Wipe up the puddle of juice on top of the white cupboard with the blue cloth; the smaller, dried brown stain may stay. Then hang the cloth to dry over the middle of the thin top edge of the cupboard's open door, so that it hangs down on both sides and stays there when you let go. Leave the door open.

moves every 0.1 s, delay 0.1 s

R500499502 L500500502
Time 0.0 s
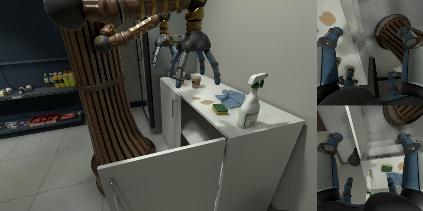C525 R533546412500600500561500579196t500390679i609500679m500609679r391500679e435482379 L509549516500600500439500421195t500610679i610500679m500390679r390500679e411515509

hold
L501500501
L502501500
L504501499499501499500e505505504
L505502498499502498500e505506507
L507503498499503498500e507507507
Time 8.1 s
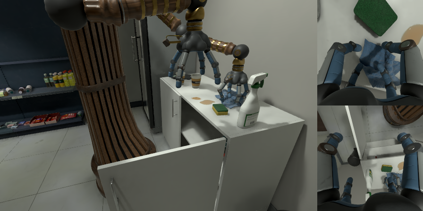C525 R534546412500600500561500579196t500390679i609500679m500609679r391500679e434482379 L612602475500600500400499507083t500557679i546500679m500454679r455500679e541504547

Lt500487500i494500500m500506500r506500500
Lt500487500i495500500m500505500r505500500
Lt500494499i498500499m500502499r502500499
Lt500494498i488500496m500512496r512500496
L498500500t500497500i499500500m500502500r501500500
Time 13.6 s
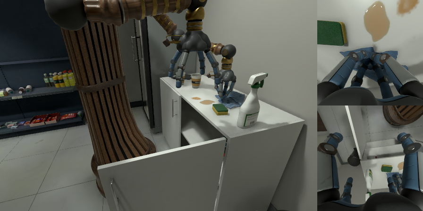C525 R534546412500600500561500579196t500390679i609500679m500609679r391500679e434482379 L603603492500600500424500565000t500509680i513500680m501490680r488499681e535510569

L502498494500493500500t500516501i510500499m500488499r489499498
L504498489500489500500t500522500i521499500m500479499r478499499
L506498485500485500500t500523500i521499500m500475501r475499501
L506497484500483500500t500514499m500482500r483500500
L506497484500482499500i506500500
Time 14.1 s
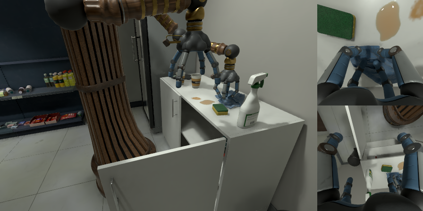C525 R534546412500600500561500579196t500390679i609500679m500609679r391500679e434482379 L606603487499600500413500549042t500532679i532499679m501470679r468498680e537509563

L506498484500482499500r499501499e510491476
L507498484500483500500m500499500
L507498485500483500500
L505501487500483499500t500499500
L503506490500487499500m499501500r501501500
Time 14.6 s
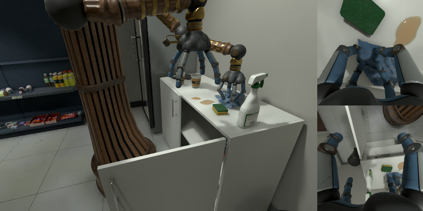C525 R534546412500600500561500579196t500390679i609500679m500609679r391500679e434482379 L610603478499600500401499517051t500536679i535499679m501465679r464499679e540505552

L502509493500494499500
L501512496500498499500
L500515499
L499514500
L499511500
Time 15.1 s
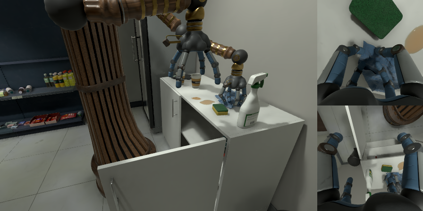C525 R534546412500600500561500579196t500390679i609500679m500609679r391500679e434482379 L612610475500600501400500507050t500535679i535499679m500465679r465500679e541504544

L498506501
hold
hold
L498501501500500500500
Li501501500
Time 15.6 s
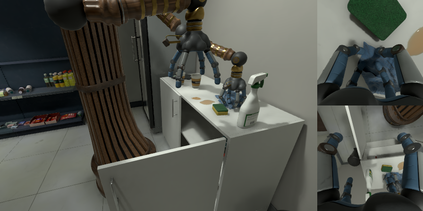C525 R534546412500600500561500579196t500390679i609500679m500609679r391500679e434482379 L612612475500600500400500508049t500534679i534500679m500466679r465500679e540504542

Lt500499500i499501500m500501500r501500500
Lt500496500i496500500m500504500r505500500
hold
Lt500496500i496500500m500504500r505500500
Lt500496500i496500500m500504500r505500500
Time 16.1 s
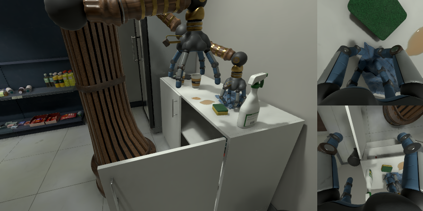C525 R534546412500600500561500579196t500390679i609500679m500609679r391500679e434482379 L612612475500600500400500508042t500531678i531500678m500469679r469500679e540504542

Lt500496500i496500500m500504500r504500500
Lt500496500m500504500r504500500
Lt500496500i496500500m500504500r504500500
Lt500496501m500504501r504500501
Lt500496501i496500501m500504501r504500501
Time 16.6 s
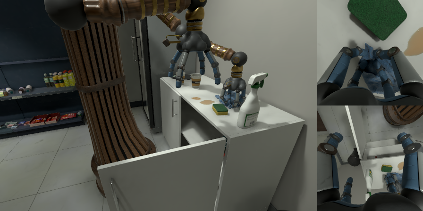C525 R534546412500600500561500579196t500390679i609500679m500609679r391500679e434482379 L612612475500600500400500508030t500524678i525500678m500475678r476500678e540504542

Lt500496500m500504500r504500500
Lt500495500i496500500m500505500r505500500
Lt500495500i495500500m500505500r505500500
Lt500496500i496500500m500505500r505500500
Lt500495500i496500500m500505500r505500500
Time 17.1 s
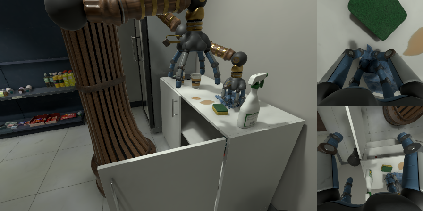C525 R534546412500600500561500579196t500390679i609500679m500609679r391500679e434482379 L612612475500600500400500508015t500516679i520500679m500481679r482500679e540504542

Lt500495500i495500500m500505500r505500500
Lm500505500r505500500
Lt500495500i495500500m500506500r506500500
Lt500499499i494500499m500507499r501500499
Li493500499m500505499
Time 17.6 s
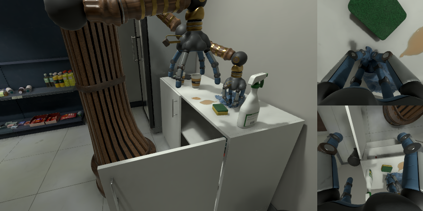C525 R534546412500600500561500579196t500390679i609500679m500609679r391500679e434482379 L612611475500600500400500508008t500513681i516500680m500486681r486500681e541504542

Li492500498m500503498r501500498
Lt500489495i487499493m500514492r515499493
Lt500479488i474499482m501528481r529499482
Lt500471481i462499470m501540469r540499470
Lt500471480i461500469m501541468r541500469
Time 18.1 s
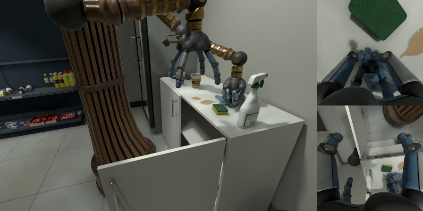C525 R534546412500600500561500579196t500390679i609500679m500609679r391500679e434482379 L612611475500600500400500508006t500513680i513500680m499487680r486500680e540504542

hold
hold
L496498504500503500500
L495492506500507500500
L495484508500512500500
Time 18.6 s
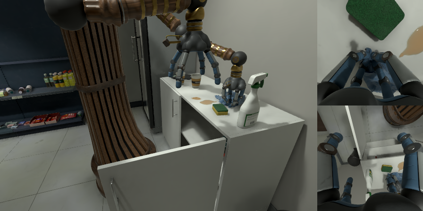C525 R534546412500600500561500579196t500390679i609500679m500609679r391500679e434482379 L612611475500600500401500511005t500512679i513500680m500488680r486500680e540504543

L494479510500515500500
L492480513500516500500e503500520
L491484514501517500500
L491489516501517501500
L490494517500517501500
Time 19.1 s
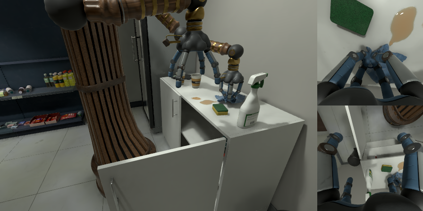C525 R534546412500600500561500579196t500390679i609500679m500609679r391500679e434482379 L609602482501600500408501539005t500512679i513500680m500488680r486500680e539507556

L489499519500517501500
L489502520500516500500
L490503517500513500500
L492502512500509500500
L496501506
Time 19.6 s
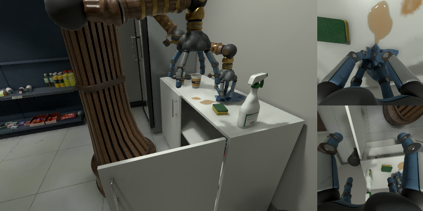C525 R534546412500600500561500579196t500390679i609500679m500609679r391500679e434482379 L604602491500600499422501563005t500512679i513500680m500488680r487500679e535511568

L498500502501501501500
hold
hold
hold
hold
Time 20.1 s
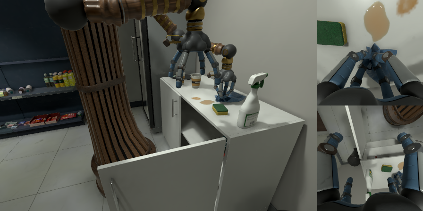C525 R534546412500600500561500579196t500390679i609500679m500609679r391500679e435482379 L603603492499600500424500565005t500512679i513500680m500488680r487500679e535511569

hold
L500498501
hold
L499499500
hold
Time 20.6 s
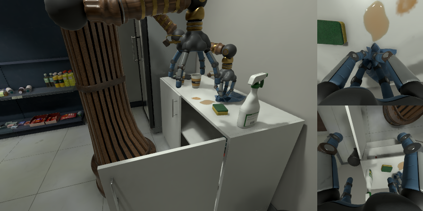C525 R534546412500600500561500579196t500390679i609500679m500609679r391500679e434482379 L603603492499600500424500565005t500512679i513500680m500488680r487500679e535511569

hold
hold
L494502500500502499500
L489507500500505499500
L483513500500509500500e497503501
